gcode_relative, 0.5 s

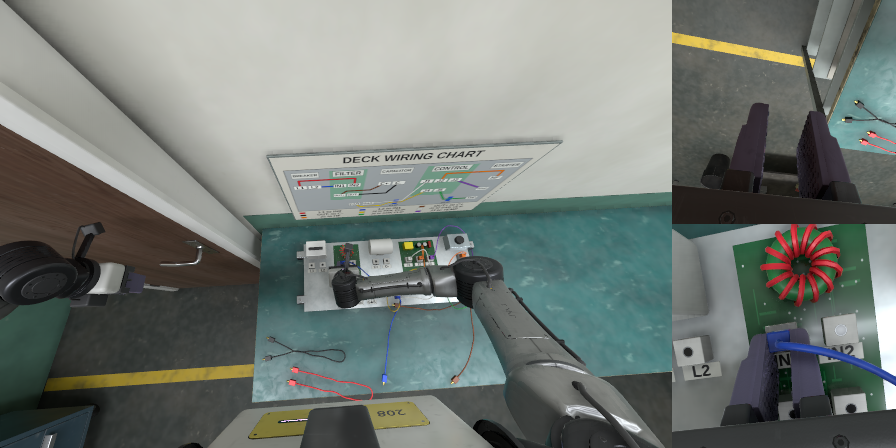R 359 -35 51, 53 0 -85, 0 -100 0, 13. L 300 450 338, 0 0 -100, 0 -100 0, 24. Base. Head -4 69. Camera 216 -4 852, 36 -2 -93, -6 -100 0

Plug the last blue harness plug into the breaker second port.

T1 G91 G1 X0.0 Y0.0 Z0.0 A0.0 B0.0 C0.0 S27.7
